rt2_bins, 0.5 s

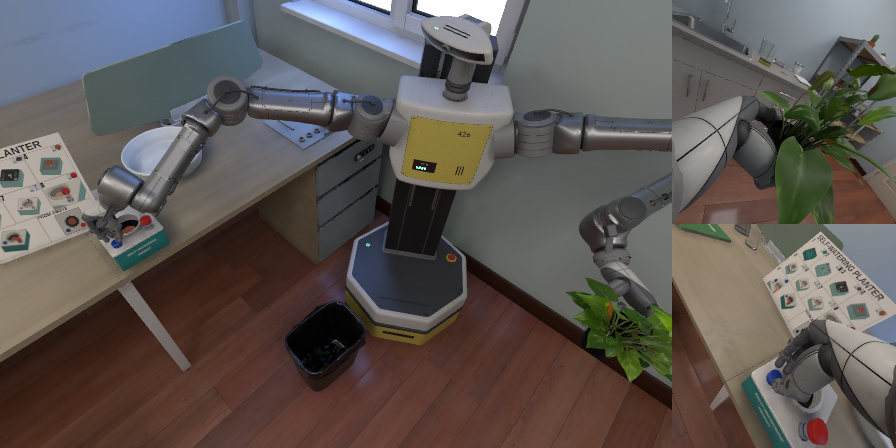R 515 -868 864, 1 0 -100, -7 -100 0, 15, tips 16 33 134, 25 66 135, 7 63 136, -11 43 71. L 619 334 982, 78 -45 -43, -50 -87 0, 71, tips 12 -8 134, 25 -100 137, 8 -92 135, -11 -47 60. Base. Camera 1051 -142 1681, -65 -12 -75, -19 98 1

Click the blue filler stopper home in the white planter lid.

0 127 128 118 128 128 128 254 129 133 128 128 122 128 128 124 127 128 128 128 128 128 128 128 128 128 117 128 128 128 128 128 128 128 128 128 128 128 128 128 128 128
